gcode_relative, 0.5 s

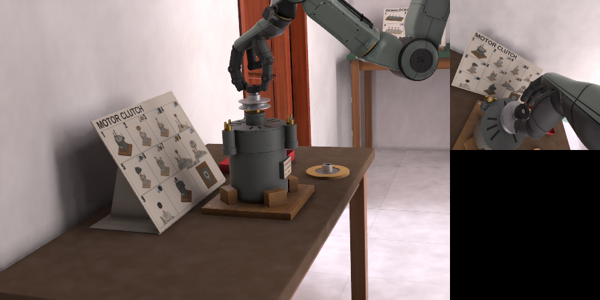R 475 327 307, 0 0 -100, 100 -1 0, 46, tips 20 25 148, 31 90 150, 8 90 149, -13 48 78. Camera -480 1599 539, 62 -75 -24, -78 -63 -7

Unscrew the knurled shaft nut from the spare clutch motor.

G91 G1 X-0.1 Y0.5 Z-4.9 A0.0 B0.0 C0.0 S42.1
M100 (thumb) -0.2 1.6 0.6
M100 (index) 0.0 -3.6 0.1
M100 (middle) 0.0 -3.7 0.1
M100 (ring) 0.0 0.9 1.2
